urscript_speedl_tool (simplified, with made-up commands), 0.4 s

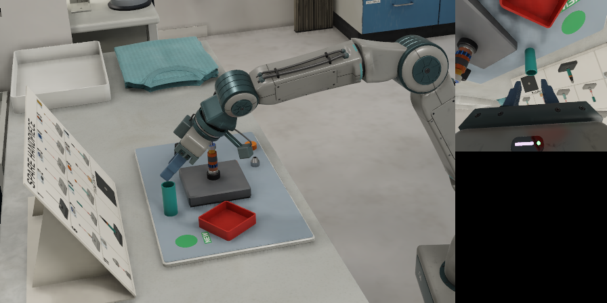R -151 733 1335, -62 77 16, -26 -1 -97, 41. Base. Camera 852, -2 47 88, 100 5 0

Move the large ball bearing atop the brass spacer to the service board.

speedl(in_tool([0.061, -0.107, -0.186, 0.00, -0.01, 0.00]), a=5)
rq_move(186)
set_base([0.000, 0.000, 0.000])
